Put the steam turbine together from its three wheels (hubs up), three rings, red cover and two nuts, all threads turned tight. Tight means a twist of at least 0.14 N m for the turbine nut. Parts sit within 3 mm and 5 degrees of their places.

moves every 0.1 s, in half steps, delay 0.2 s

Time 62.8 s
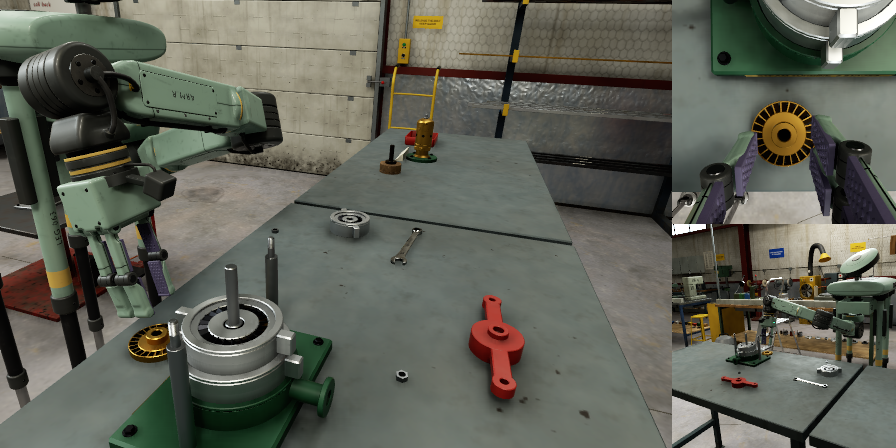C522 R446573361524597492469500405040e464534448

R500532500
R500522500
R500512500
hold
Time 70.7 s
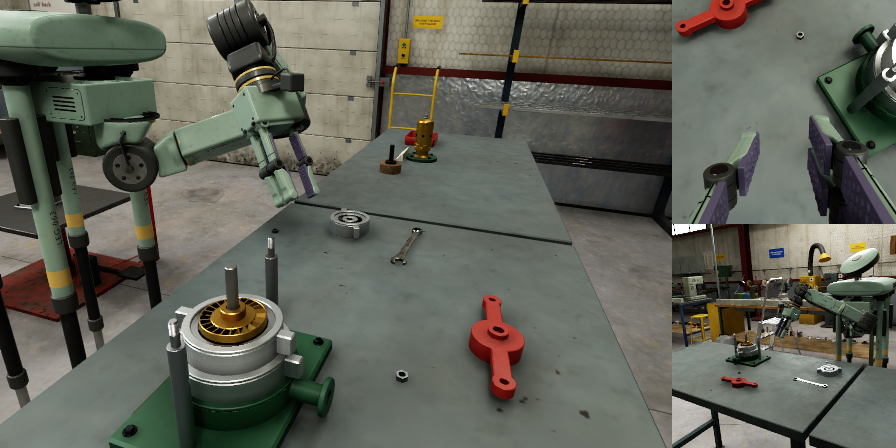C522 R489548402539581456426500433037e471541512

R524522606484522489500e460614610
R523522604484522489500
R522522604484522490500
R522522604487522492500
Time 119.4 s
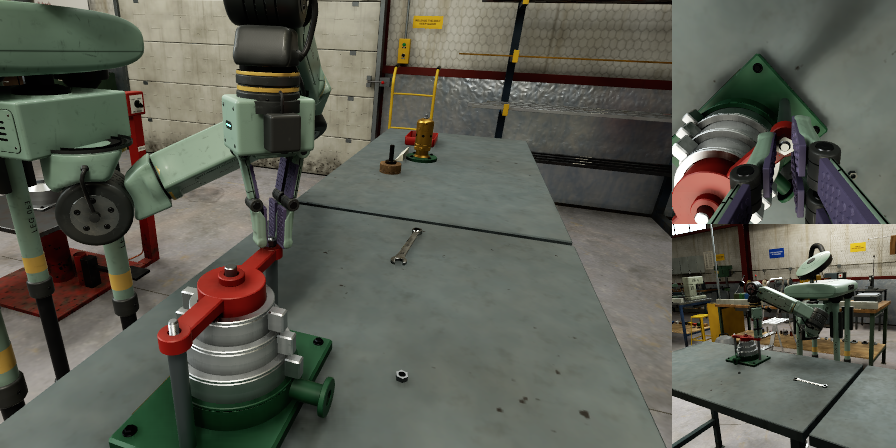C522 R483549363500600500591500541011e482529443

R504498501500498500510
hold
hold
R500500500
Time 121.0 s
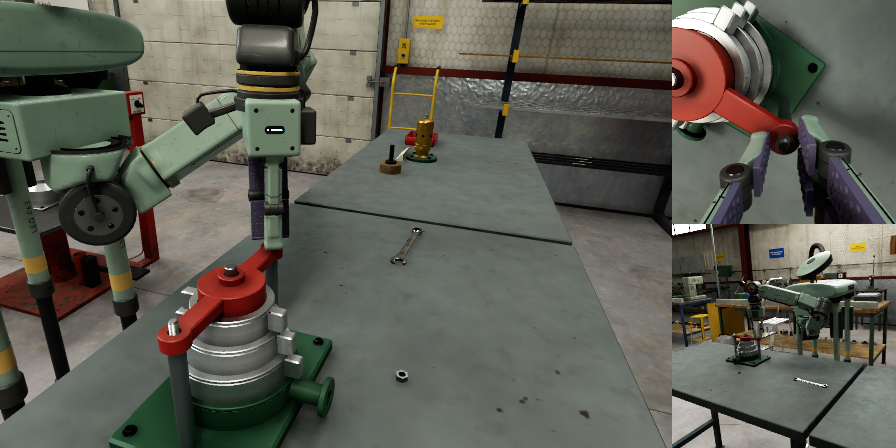C522 R483548363500600500455500589021e474517447

R500500500500390500500e498498501
R500500500500390500500e498498501
R500500500500388500500e498496501
R500500500500392500500e503502501
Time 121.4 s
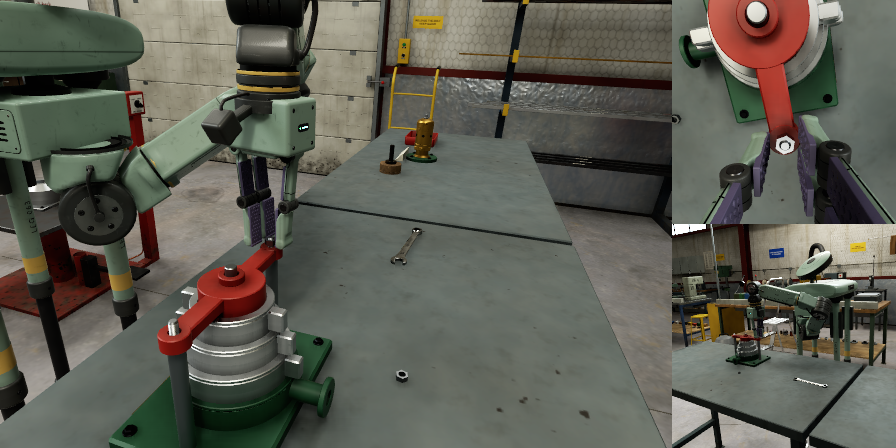C522 R483549363500600500404500529021e473516447

R500500500500392500500e502502499
R500500500500392500500e498500501
R500498500500392500500e498498501
R500498500500390500500e502502499
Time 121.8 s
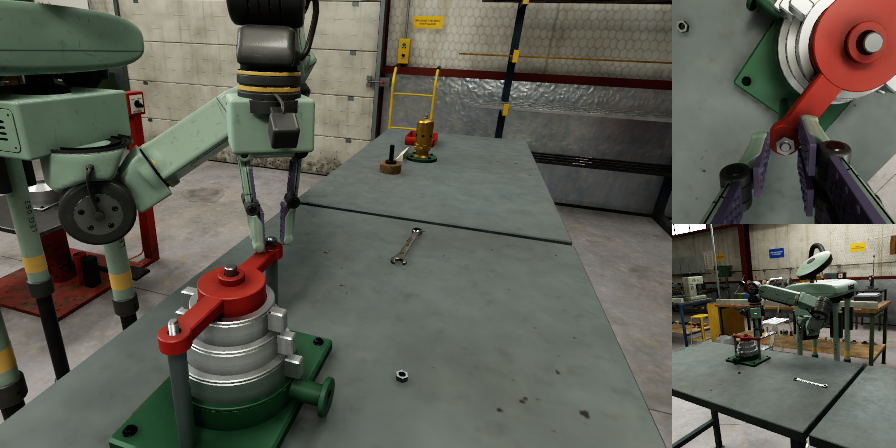C522 R483549363500600500413500451021e473516448

R500500500500392500500e504504499
R500502500500392500500e500500500
R500500500500392500500e498498501
R500500500500392500500e500502500
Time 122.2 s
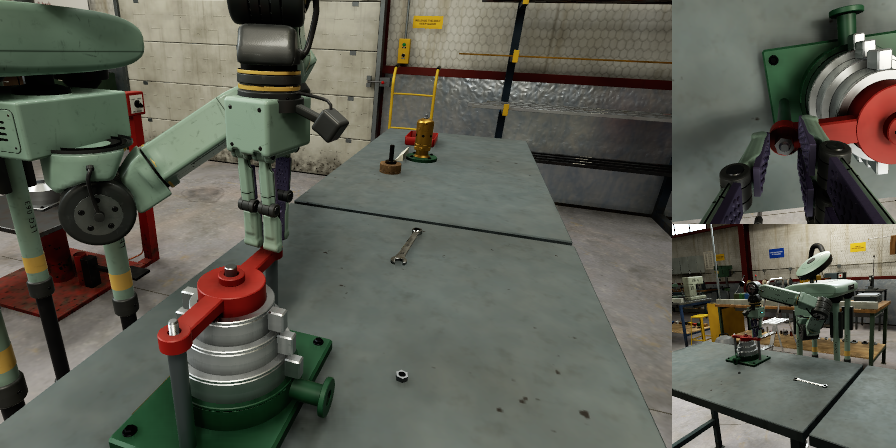C522 R483548363500600500475500403021e473516448

R500500500500388500500e502504499
R500500500500390500500e500500500
R500500500500398500500e502500499
R500500500500434500500
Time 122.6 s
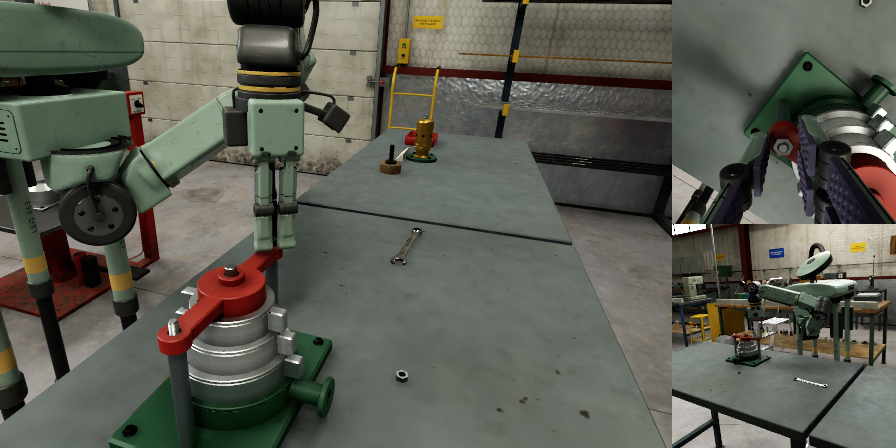C522 R483548363500600500552500415021e473517448

hold
R498500501500496500500
hold
R500500500
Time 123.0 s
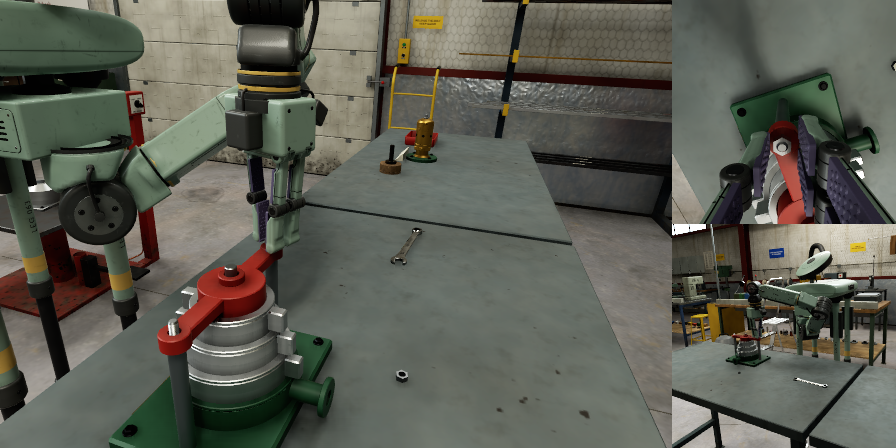C522 R483548363500600500581500441021e473516448

R500500500500500500479
hold
hold
hold
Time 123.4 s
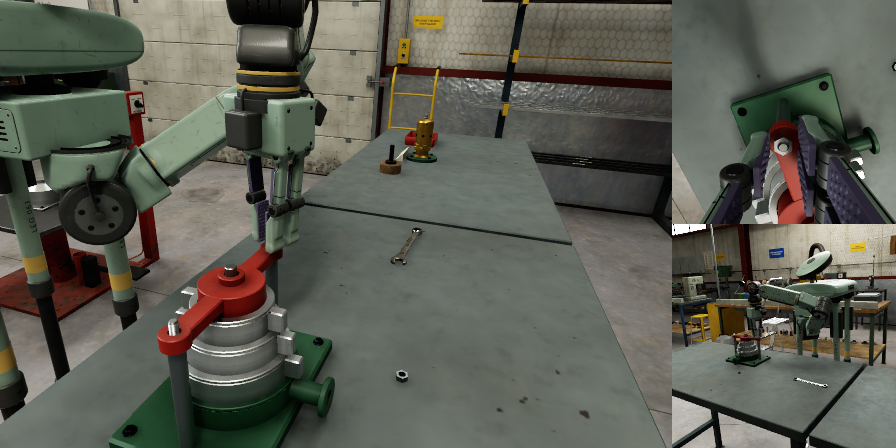C522 R483548363500600500581500441018e473516448

hold
hold
hold
hold
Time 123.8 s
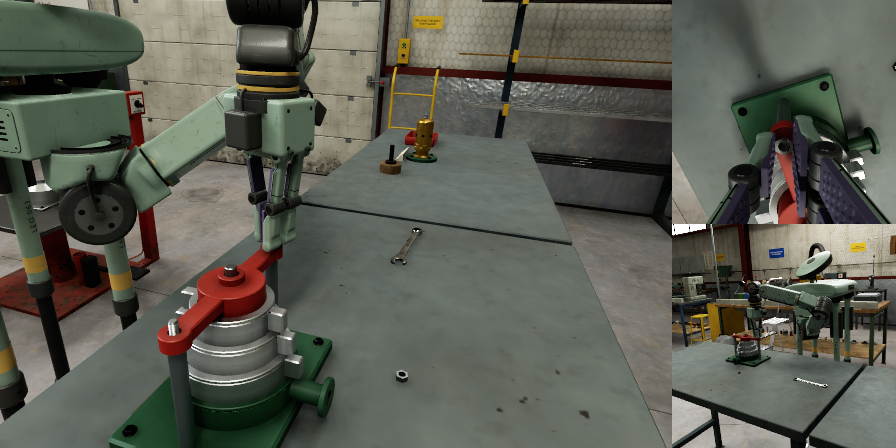C522 R483548363500600500581500441012e473516448

R502500499500508500500
R502500499500546500500e522528491
R502500499500586500500
R502500499500606500500
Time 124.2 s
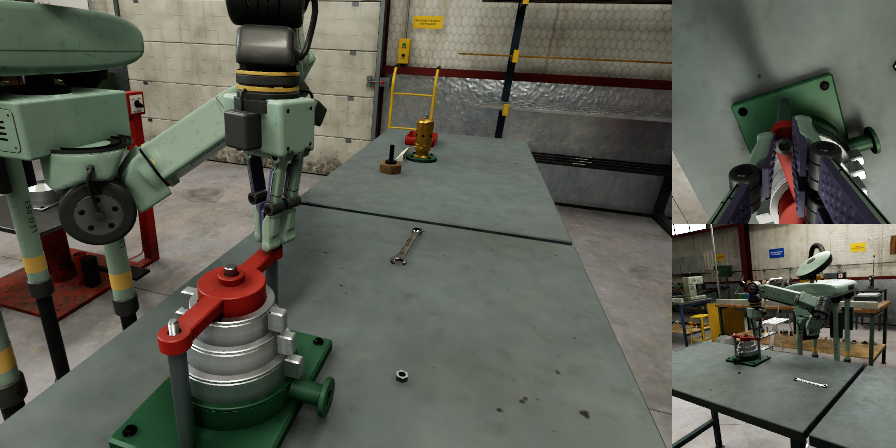C522 R483549363500600500578500437012e475518447

R502500499500608500500e520530489
R502500499500610500500e505508496
R502500499498610501500e505508496
R502500499498610501500e504506499
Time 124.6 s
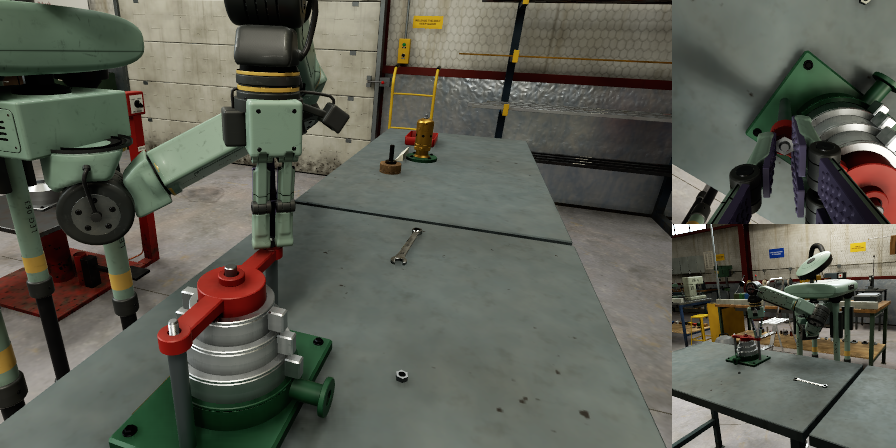C522 R483549363500600501512501401011e479525445

R502500499500610500500e500500500
R502500499500608500500e498498501
R502500499500608500500e498498501
R502498499500610500500e496494501
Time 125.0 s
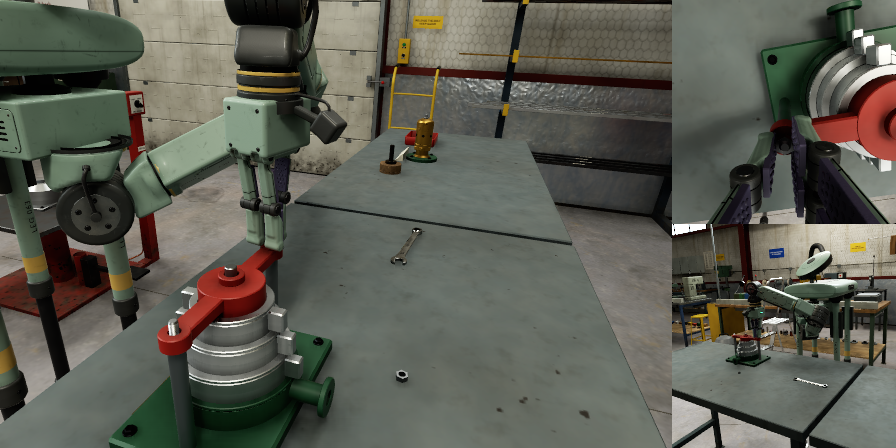C522 R483549363500600501437500422011e480525444

R502498499500608500500e502502499
R502498499500610500500e503504497
R502498499500610500500e498496501
R502498499500610500500e495492504
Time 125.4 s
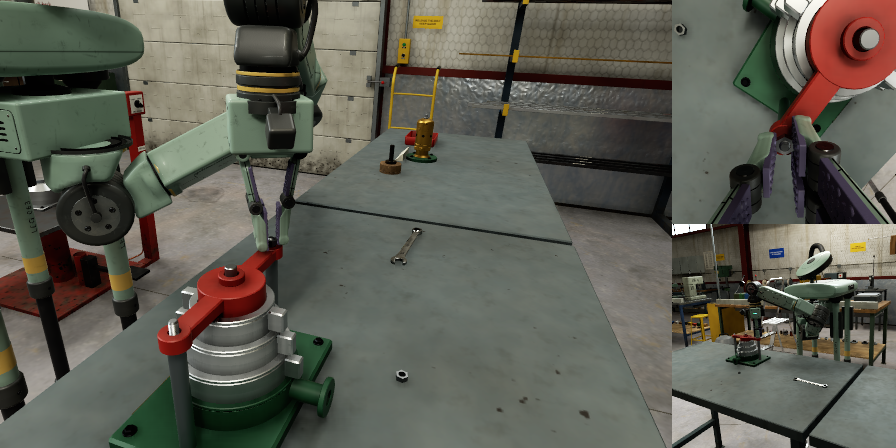C522 R483549363500600500400500491011e480526444

R502498499500608500500e501502497
R502498499500610500500e501502497
R502498499500612500500e500498500
R502498499500610500500e500498500
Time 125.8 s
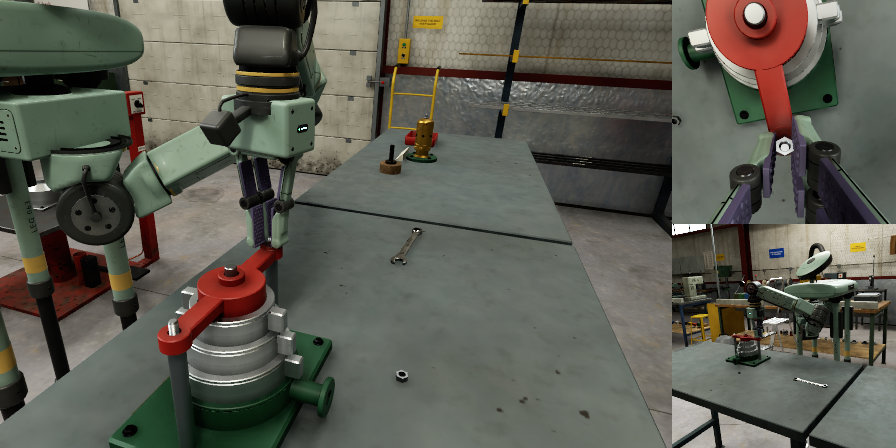C522 R483549363500600500425500566011e480526444

R502498499500610500500e500498500
R502498499500608500500e494492502
R502498499500608500500e499500498
R502498499500608500500e503504497
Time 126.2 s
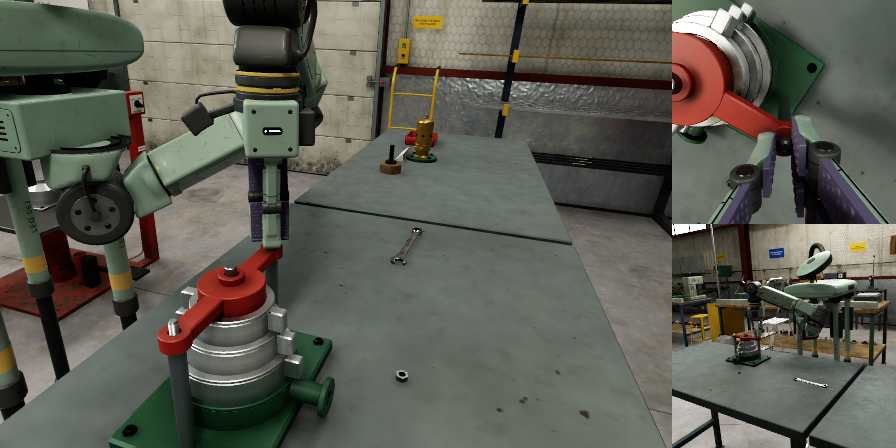C522 R483549363500600500497500600011e480525445

R502498499500610500500e500498500
R502498499499610498500e507510496
R503498501499602498500
R502498499500566500500e514524491
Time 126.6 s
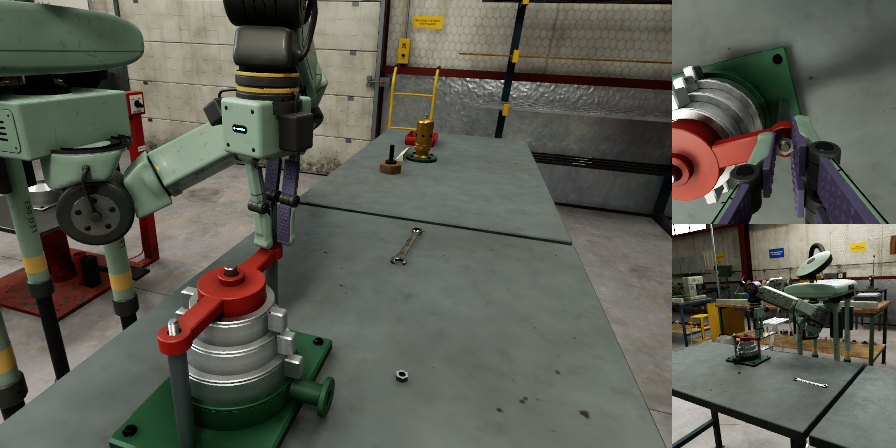C522 R483549363500600500569500572011e480526444

hold
hold
hold
R502498499500500500510
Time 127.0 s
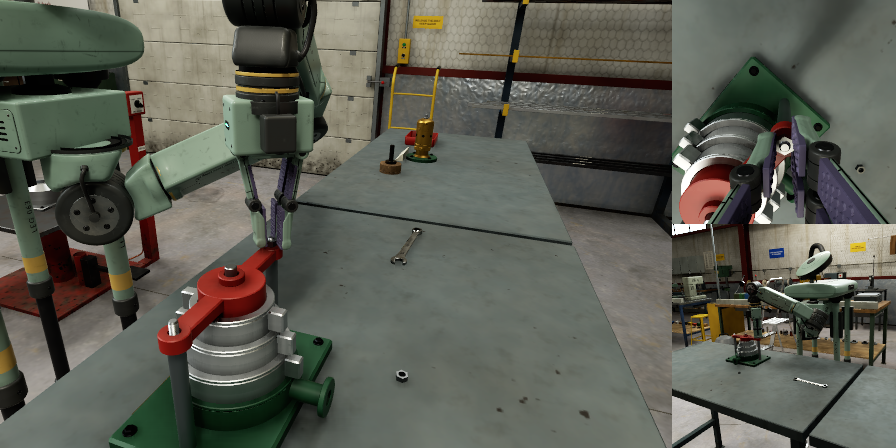C522 R483549363500600500592500540011e482529443

hold
R502498499
hold
R500500500499474498500
